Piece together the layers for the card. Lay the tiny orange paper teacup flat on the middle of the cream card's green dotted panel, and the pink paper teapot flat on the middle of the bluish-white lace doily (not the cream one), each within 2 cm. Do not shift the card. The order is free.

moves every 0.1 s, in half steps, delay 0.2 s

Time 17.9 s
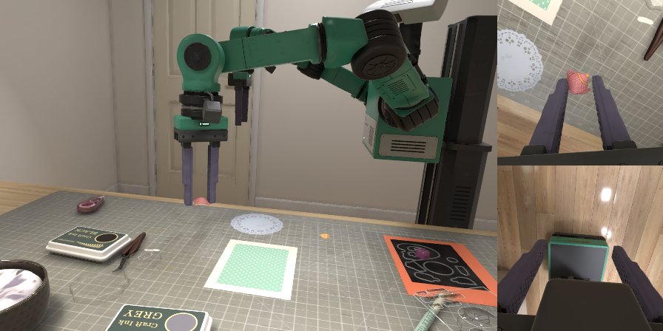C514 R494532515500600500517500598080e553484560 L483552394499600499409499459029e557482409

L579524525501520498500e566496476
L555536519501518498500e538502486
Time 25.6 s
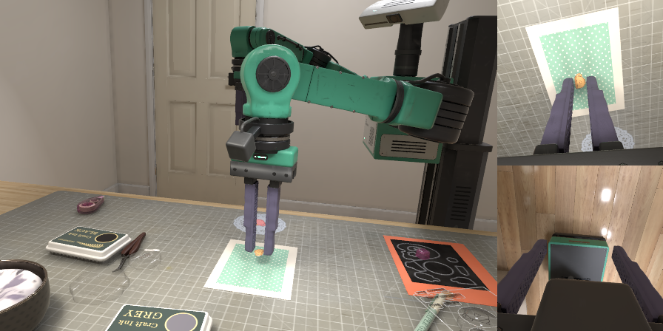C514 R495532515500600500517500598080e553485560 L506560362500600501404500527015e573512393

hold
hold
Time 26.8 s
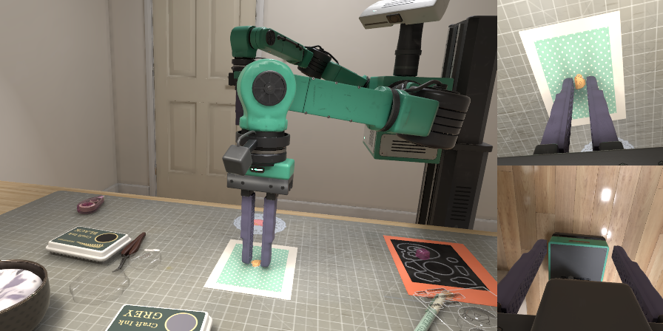C514 R495532515500600500517500598080e553485560 L506562362500600499404500527015e574511393

hold
hold
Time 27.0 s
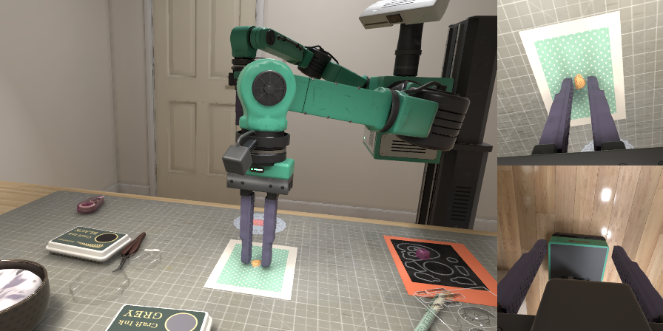C514 R495532515500600500517500598080e553485560 L505562362500600500404500527025e573512393

L505488503500500500540
L505466503500500500540
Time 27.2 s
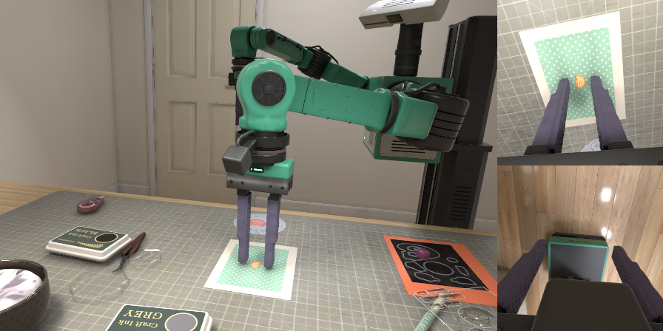C514 R495532515500600500517500598080e553485560 L505562362500600500404500527025e573512393

L507440507500500500525
L516416515
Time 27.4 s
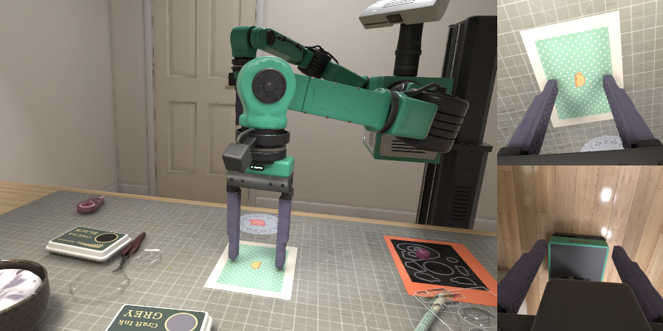C514 R495532515500600500517500598080e553485560 L506560362500600500404500527065e573512393

L520414520500500500500
L520438518
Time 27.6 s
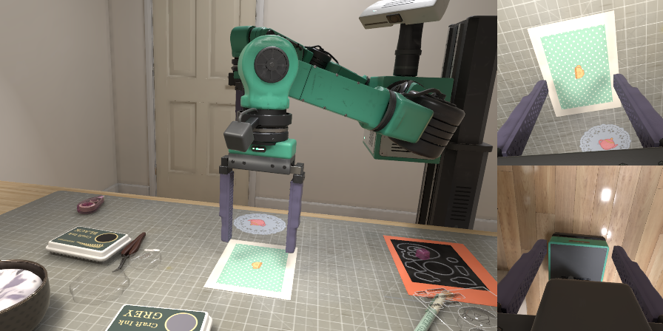C514 R495532515500600500517500598080e553485560 L506550363500600500404500527080e571513393

L516466513e510486495
L512476510500500500500e513480494
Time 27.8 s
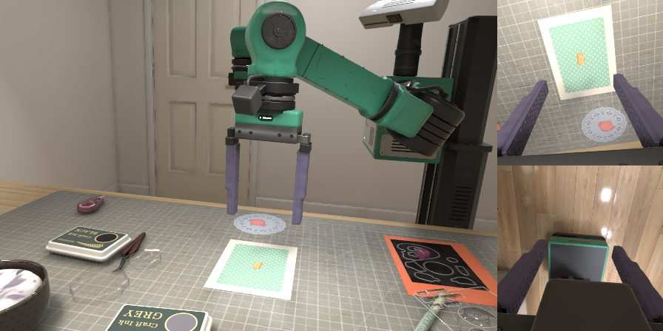C514 R495532515500600500517500598080e553485560 L508543365499600500404500527080e571512393

L512478510e514482497
L519480508502498501500e516476494
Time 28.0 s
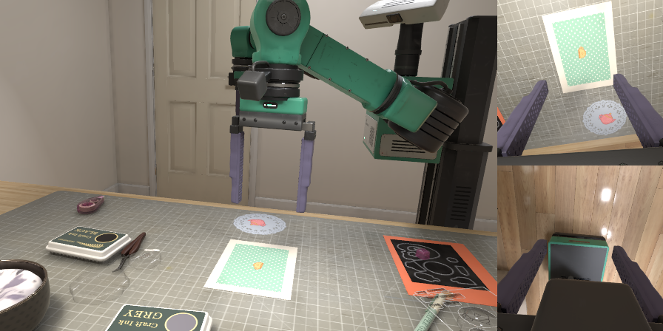C514 R495532515500600500517500598080e553485560 L509541366500600499404500527080e572511393

L516478508e522466500
L512468515500502500500e514460500
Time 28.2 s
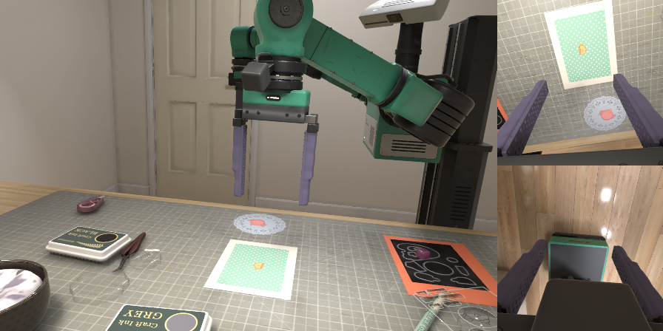C514 R495532515500600500517500598080e553484560 L510539367499600499404500527080e574509393

L512462522e513464501
L512468518e509476501
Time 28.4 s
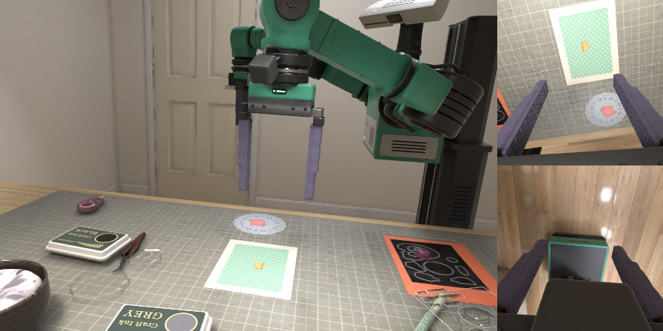C514 R495532515500600500517500598080e553485560 L511537367499600500404499527080e576505392

L511482509e504490500
hold
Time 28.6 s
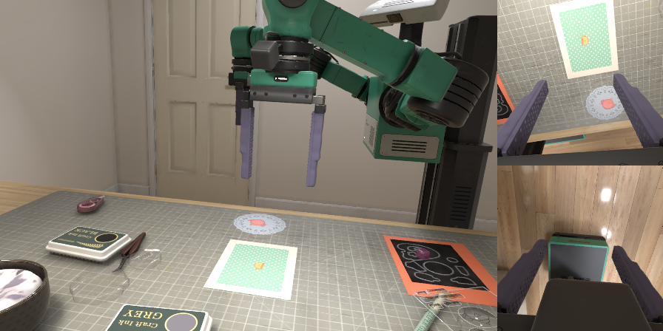C514 R495532515500600500517500598080e553485560 L512532370499600499404500528080e578500392

hold
hold
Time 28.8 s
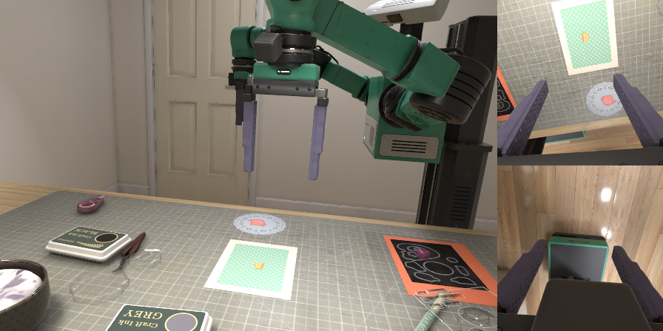C514 R495532515500600500517500598080e553485560 L513532370499600500404500528080e579500392

hold
hold
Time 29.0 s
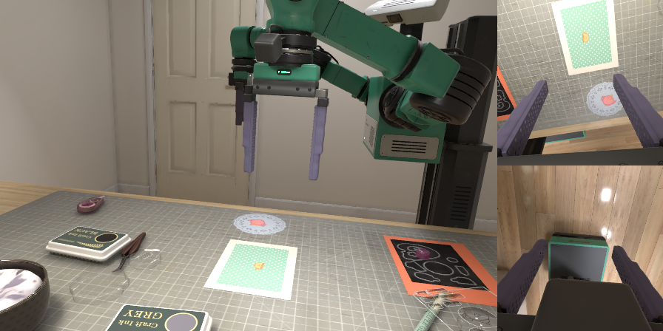C514 R495532515500600500517500598080e553485560 L513532370500600500404500528080e579500392

hold
hold
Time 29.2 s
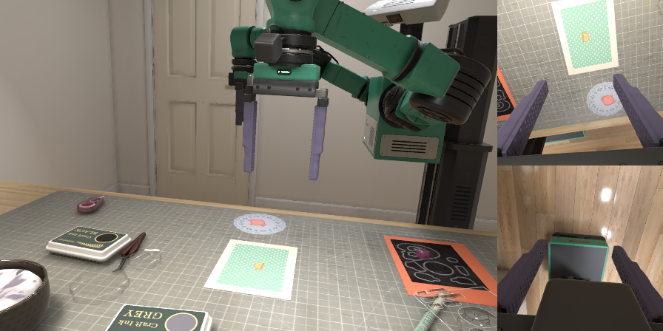C514 R495532515500600500517500598080e553485560 L513532370500600500404500528080e579500392

hold
hold
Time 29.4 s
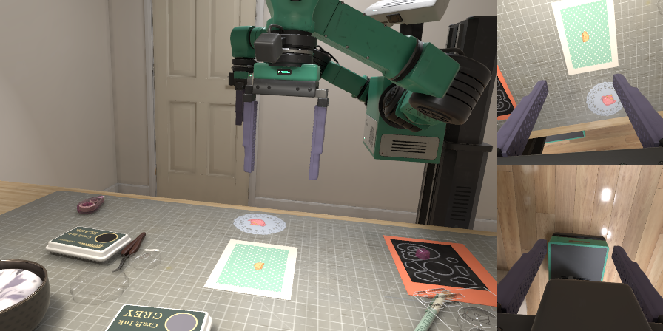C514 R495532515500600500517500598080e553485560 L513532370500600500404500528080e579500392

hold
hold
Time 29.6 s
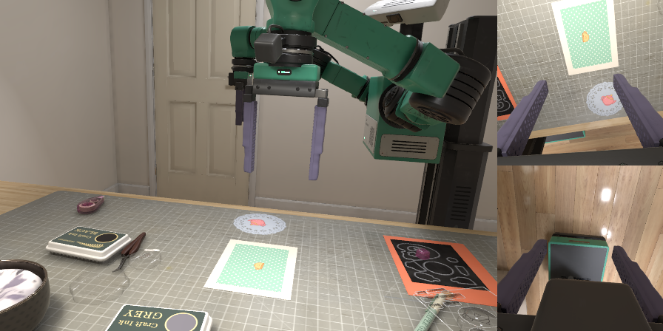C514 R495532515500600500517500598080e553485560 L513532370500600500404500528080e579500392

done
